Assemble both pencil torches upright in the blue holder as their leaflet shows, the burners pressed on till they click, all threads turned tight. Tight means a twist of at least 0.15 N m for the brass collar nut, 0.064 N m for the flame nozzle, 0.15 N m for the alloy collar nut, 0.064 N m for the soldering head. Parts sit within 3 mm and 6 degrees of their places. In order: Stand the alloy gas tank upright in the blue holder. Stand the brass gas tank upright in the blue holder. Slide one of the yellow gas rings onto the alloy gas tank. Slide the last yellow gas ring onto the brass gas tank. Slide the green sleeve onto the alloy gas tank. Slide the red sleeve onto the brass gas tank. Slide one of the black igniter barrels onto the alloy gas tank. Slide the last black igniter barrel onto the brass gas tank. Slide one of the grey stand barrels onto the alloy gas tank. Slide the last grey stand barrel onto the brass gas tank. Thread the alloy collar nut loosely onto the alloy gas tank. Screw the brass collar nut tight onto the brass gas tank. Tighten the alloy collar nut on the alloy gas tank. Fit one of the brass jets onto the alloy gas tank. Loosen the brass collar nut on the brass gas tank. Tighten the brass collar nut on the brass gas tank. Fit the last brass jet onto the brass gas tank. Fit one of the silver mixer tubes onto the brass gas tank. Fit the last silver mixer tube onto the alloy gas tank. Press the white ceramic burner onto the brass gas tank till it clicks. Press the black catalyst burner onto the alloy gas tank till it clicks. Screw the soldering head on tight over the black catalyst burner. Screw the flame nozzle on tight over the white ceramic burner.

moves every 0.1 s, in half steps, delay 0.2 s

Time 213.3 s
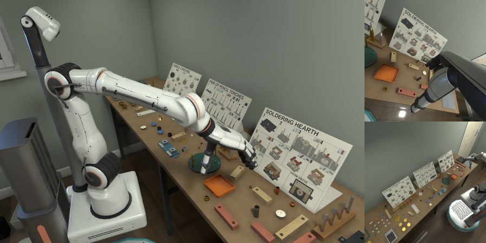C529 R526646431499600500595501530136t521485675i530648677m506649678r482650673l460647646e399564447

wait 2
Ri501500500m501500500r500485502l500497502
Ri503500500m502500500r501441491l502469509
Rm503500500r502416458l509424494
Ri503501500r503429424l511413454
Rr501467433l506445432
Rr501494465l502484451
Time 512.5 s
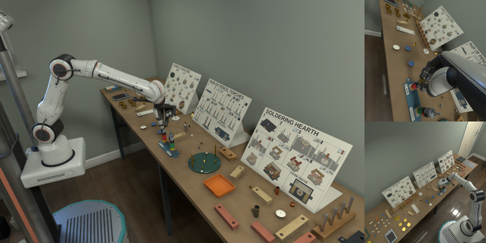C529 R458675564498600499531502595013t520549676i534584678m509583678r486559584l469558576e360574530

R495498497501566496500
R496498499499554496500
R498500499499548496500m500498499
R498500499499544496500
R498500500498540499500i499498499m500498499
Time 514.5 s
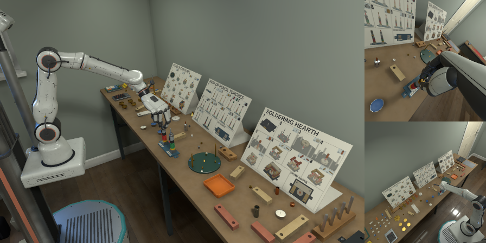C529 R457674563501600501576500435007t521553675i534582677m509582677r486561580l468560572e340567540

R498504500499590504500
R499506502499590504500
R499506502499590504500
R498506500501592504500
R498506500500586502500
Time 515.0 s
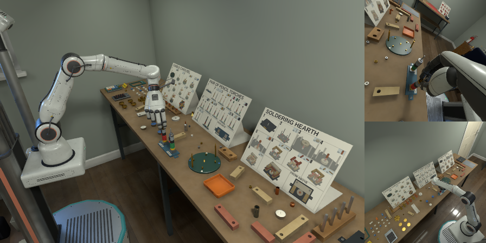C529 R457674563501600500500500400007t520553675i533581677m509582677r486561580l468560572e360578552

R498506500500580502500
R498506500503562503500
R500504498503540503500
R498504499502524501500
hold
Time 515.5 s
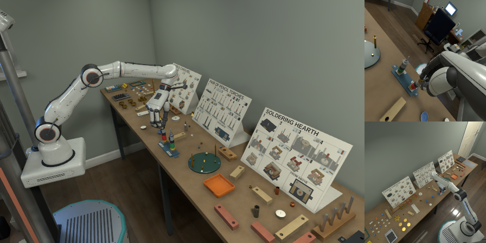C529 R457674564500600499433500426007t520554675i533581677m509582677r486561580l468560572e380595555

hold
R498500499500482502500t503504499i500499500
R498498499500464500500t501502500m500499500
R498496499500442500500t499500500i500500499m500501500
R497496497500424500500t499499500i500501500m500502501
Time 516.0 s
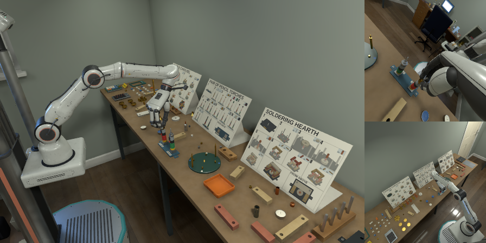C529 R457674564500600500437500422007t521553675i534582677m509581677r486561580l468560572e380595555

R497498497498414499500t499498500i500502500m500503500
R497496497500410498500t500497500i500503500m500503500
R498496499500410498500t500495500i500504500m500506500r500500501l500500501
R497496497500410498500t500493500i500505500r500500504l500500504
R498496499500408498500t501494501r500499506l501497507
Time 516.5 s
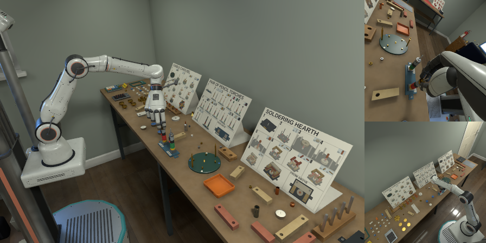C529 R457674563499600500515500401015t520549676i534585677m509586677r486561580l468560573e359577551

R500494498500408498500i500502501m500502500r500497508l502497508
R500494498501412496500i500501501m500501500r500498504
R500496498501412496500r500500503l500500502
R498496499501422498500r500500503l500500503
R498496499501432498500
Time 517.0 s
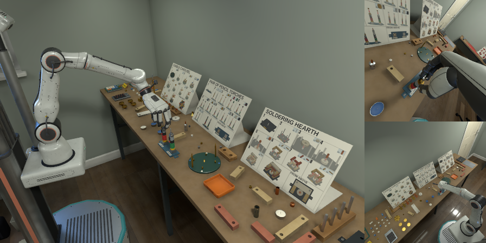C529 R457675563499600499585501447025t521543677i534589678m509590678r486559588l470557581e340567540

R500496498501440498500r499500503
R501494498501450498500r500499502l501499501
R501494498501458498500r500499502
R500496498501462498500
R500498498502464500500r500499501
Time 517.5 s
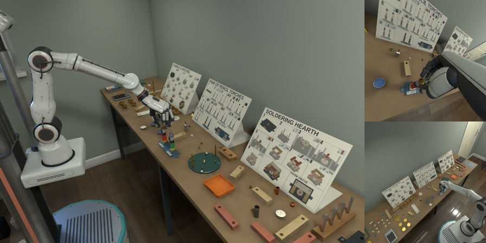C529 R457674564499600499600501499025t521543677i534589678m509590678r486558593l470556584e334565535

R501498498502466500500
R501498498502468500500
R500496498502468500500
R500496498502466500500
R502498500502464500500
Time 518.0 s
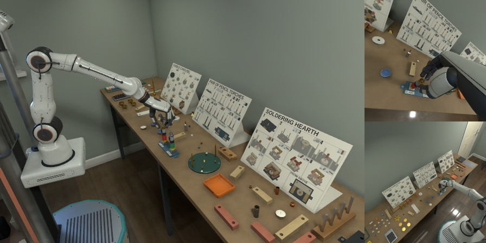C529 R458674564500600499596501528025t521543677i534589678m509590678r486557593l470555584e335565533

R502500500502460500500
R500498500502456501500
R500496500502454501500
R502498500502446500500
R500498500502436500500
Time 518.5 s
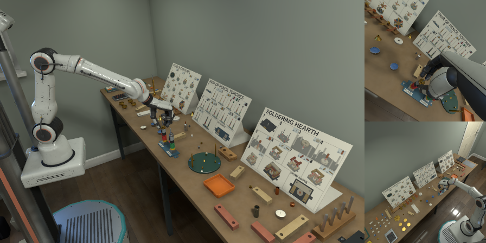C529 R458674564500600499576501565025t521543677i534589678m509590678r486557593l470555584e342567532

R500498500500428502500
R500498500500420502500
R500500502501412504500
R500502500501410504500
R498504500501412504500
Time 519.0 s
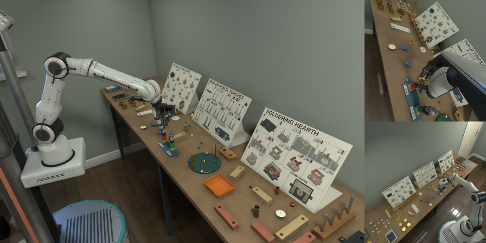C529 R458674564502600499514501599025t521543677i534589678m509590678r486557593l470555584e360575530

R498502500499414504500
R498502500499424504500
R498502500499442504500
R498502499497464505500
R498502500499482504500
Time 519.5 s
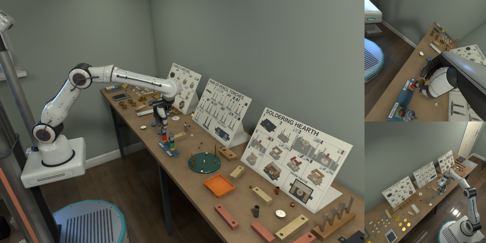C529 R458675564502600501444501583025t521543677i534589678m509590678r486557594l470555584e379589533

hold
hold
R498498499498500500500
hold
Rt500502500i500498500m500499500
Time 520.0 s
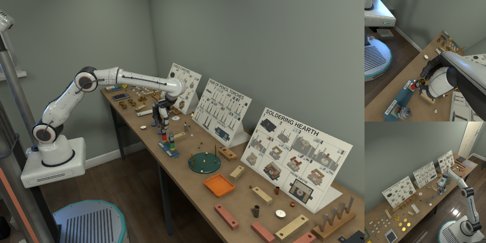C529 R458675564500600500438500578025t521543677i534589678m509590678r486557594l470555584e381591534

Rt500505500i500494500m500495500
hold
Rt500505500i500494500m500495500
Rt500499500i500499500m500495500
Rm500499500
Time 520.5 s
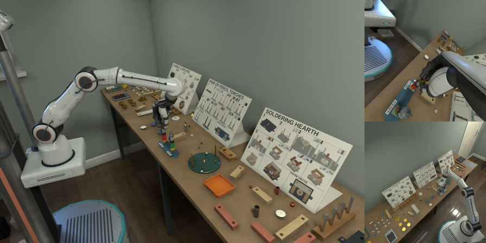C529 R458675564500600500438500578017t521547677i534585679m509585678r486557594l470555584e381591534

Rt501505498i499497498
Rt501510498i499495499m500500499r500500496l500501497
R498498500500502500500t501508498i499496499l501500496
R500498500500514500500m500498499r500500496l501501496
R500500498500530500500r500500496l501501496
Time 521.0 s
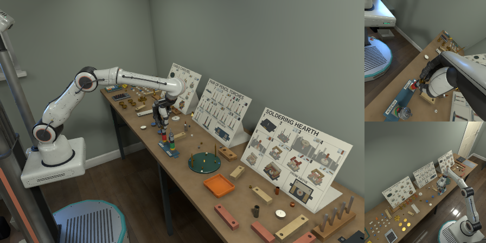C529 R458675564500600500438500579015t521548676i534583678m509584678r486557590l470556582e381591534

R498500499502552500500r500500496
R498498499501572498500r500501496l500501497
R500498498501584498500l500501497
R500498498501590498500r499502498
R498498499501592496500m500497499l500500499
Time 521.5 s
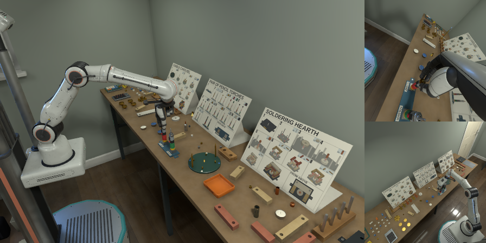C529 R458675564499600499479501598014t521548676i534583678m509584678r486557585l470557577e373584531

R497498497501590496500
R497498497501584496500
R497498497501576494500
R496498499501568494500
R496498499501558496500
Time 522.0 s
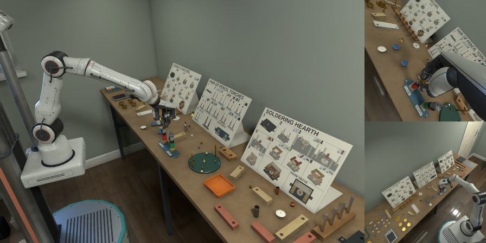C529 R458675564498600500563502578013t521549676i534582678m509584677r486559584l469558576e348569531

R498498499499548496500
R498498499497544497500
R498500499498538499500
R498500499500536498500
R498500500500534498500
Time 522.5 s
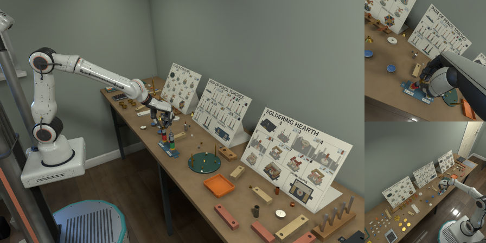C529 R458675563499600500590501544012t521549676i533582678m509583677r486559584l469558576e339566532

R498500500498532499500
R498500499498532500500
R498500499500532500500
R498500499498534500500
R496502501498536500500
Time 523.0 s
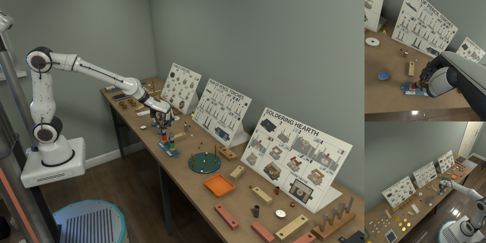C529 R458675563500600501600500510011t521550676i533581678m509583677r486559584l469558576e335565534

R498502499498538499500
R498502499498544500500
R498502499498556500500
R498502499498566500500
R498502499498576500500
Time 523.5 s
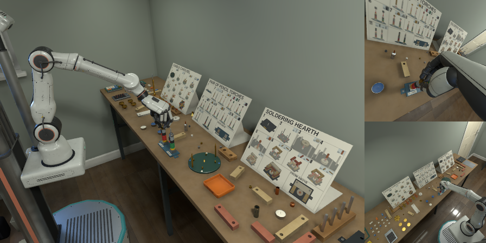C529 R458675563500600501595500469010t521550676i533581678m509583677r486559584l469558576e336566537

R498502499499584502500
R496502499499590502500t501505499i500498499r500501499
R496504499499592502500t501505499i500498499r500501498l501501499
R498504500499590502500t501505499i500498499m500498499r500501497l500501498
R499504502499592504500r500501497l500501498
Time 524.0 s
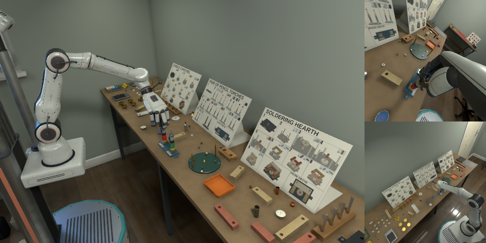C529 R457675563501600501552500414008t521552675i533580677m509582677r486559584l469558576e347570545

R497504503499590504500i499498500r500501497l500501498
R496504501501592504500r500501498
R498504500503588503500t503504499m499497499
R498506500503580503500
R498506500503564503500
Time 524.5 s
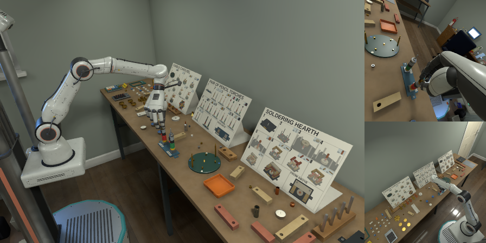C529 R457674563502600499461500408007t520553675i533579677m509582677r486561580l469560573e372588555

R498506500503544503500
R496506501502526501500
hold
hold
R498500500500484502500t502505499
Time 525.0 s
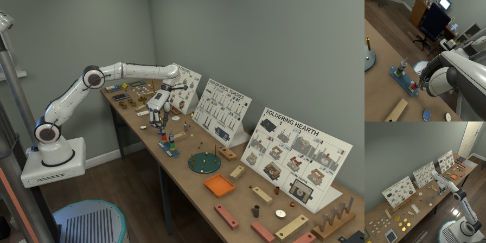C529 R457675564501600499430500428007t521552675i533578677m508583677r486561580l469560573e380596555

R498498500500466502500t501502499m500498499
R496498499500446502500t500499500m500501500
R495498497500428502500i500501500
R498498499500418500500t499498500m500503500
R498500499500416498500t499498500i500503500m500503500
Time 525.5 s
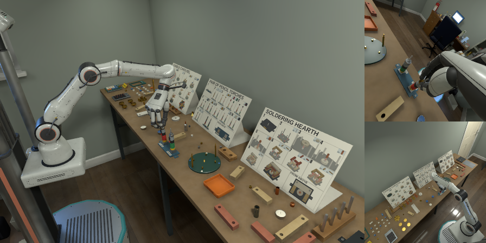C529 R457674563499600500463499407009t522551675i533579677m508583677r486561580l469560573e373588555

R496500499500414498500t499496500i500504500m500505500
R496500499500414500500t499492500i500509500m500506500r500499502l501497504
R497498497500414500500t500491501i501508501r500497509l500498504
R498498499500412498500t500492501i501507501r500499507l501497508
R498498499501412498500t501498501m501501501r500499504l501499504
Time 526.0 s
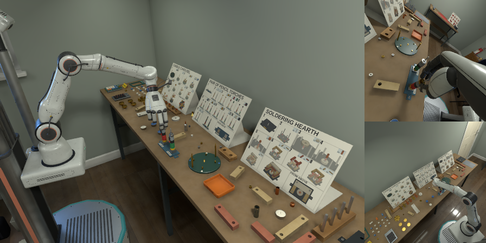C529 R457675563499600499534500406022t521545676i533586677m508589677r486560581l469558574e357576550

R498502499501414498500t500501500r500500503
R500502498501422498500l500500502
R500500498501428498500r500500503
R500498498501446496500r500500503l500500502
R500498498503466495500r500500503l501500503
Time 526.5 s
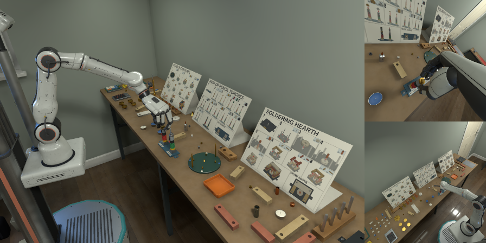C529 R458677563498600499594501465029t521541676i534591678m509591678r486558590l469556581e338566538

R500498498503482497500
Rr500499502
hold
R498498499500500500500
hold
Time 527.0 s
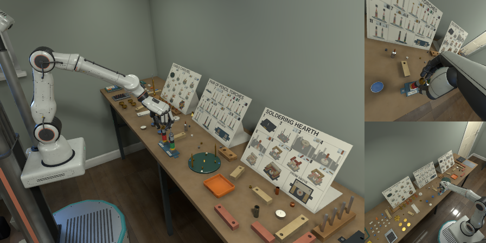C529 R458677563500600500598500481028t521541676i534591678m509591678r486557594l470556584e336566536

hold
R500498500t500502500i500497500m500497500
Rt500504500i500495500m500494500
Ri500495500
Rt500504501i500495500m500494500
Ri500495500m500494500
Rt500499500i500499500m500494500
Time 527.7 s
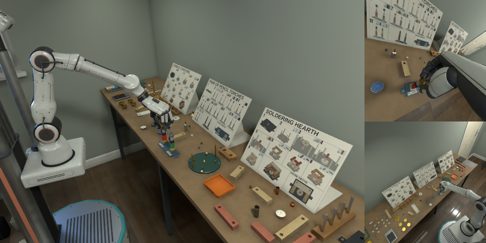C529 R458677563500600500598500481020t521545677i534586678m509585678r486557594l470556584e336566536

Rt500502499i499498499m500499499
Rt501512497i499495498m499497498r500500498l500500499
Rt502521494i498491497m499494496r500500496l500500496
Rt502519495r500500496l501501496
R498498499500502500500i498490497m500493497r500500496l501501496
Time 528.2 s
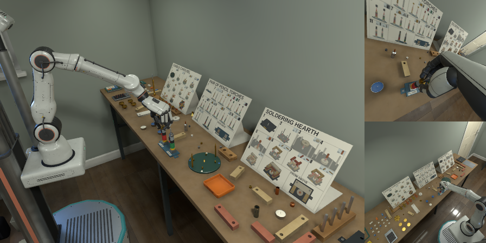C529 R458677563500600500598500481015t521547677i534585678m509581678r486557592l470556583e336566536

R498500499500516500500r500500496l501501497
R498500499500532500500t502517495r500500496l501501497
R498500499500550500500t502518494i498489496r500501496l500501497
R498500499500566500500t503521493i498488496m499492496r499501496l500501497
R498500500500570502500t505522493i497487496m499491496r499501496l500501497
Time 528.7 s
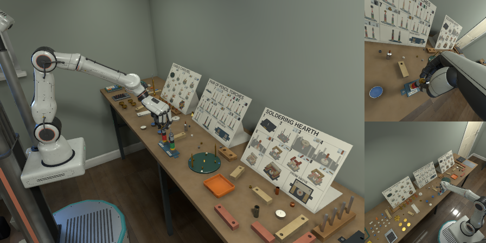C529 R458677563500600500593500464014t520548676i534584678m509581677r486557586l470557577e337566537

R498500500499568502500m499490496r499501496l500501497
R498500499499552502500l500501497
R498502499499534502500
R498500499498518500500t507522493m500491496r500502499
R498500499
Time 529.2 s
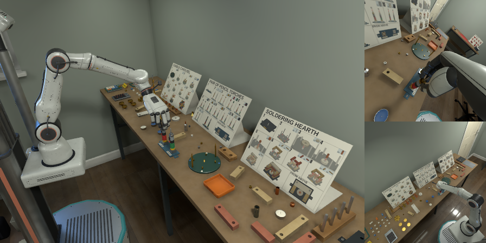C529 R457677563500600500558500418013t518548676i534584678m508581677r486558580l469559573e348571545

R497500497500500502500
Rt509522493i497487495r500502499
R498500499
R498500499500498500500t507517495i498490496m500493497r500501499
R498500499500486500500t502506499i499497499m500498499r500499500
